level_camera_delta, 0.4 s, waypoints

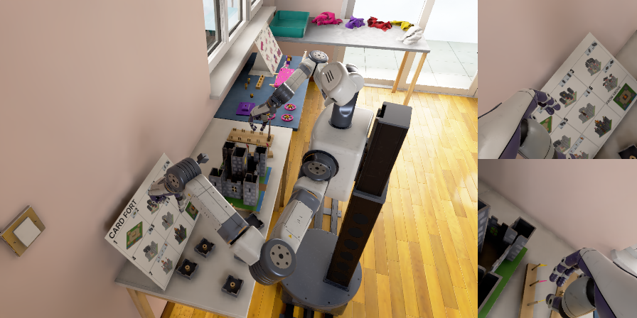R 75 859 1217, 0 100 2, -94 0 33, 18, tips 15 30 124, 24 63 125, 7 63 125, -10 40 66, -21 39 60. L -235 763 671, 0 100 0, 83 0 -56, 74, tips 15 -3 124, 24 -91 126, 7 -91 125, -10 -40 66, -21 -39 59. Base. Camera 1060, -1 65 76, 100 2 0

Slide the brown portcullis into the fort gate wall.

R571525655499493500499t500501500i500499501m500500500r500500499l500500500 L500500500500500500499t500500500i500500500m500500500r500500500l500500500 B500500500
